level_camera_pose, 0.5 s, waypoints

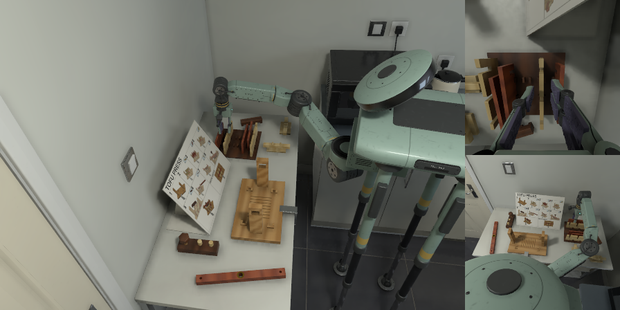R -110 1098 1348, 0 100 0, -98 0 20, 31. Base. Camera 1227, -5 69 72, 100 7 0
R472774587500600500402500520031 B500500500

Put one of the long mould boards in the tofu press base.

R474790589500600500402500519031
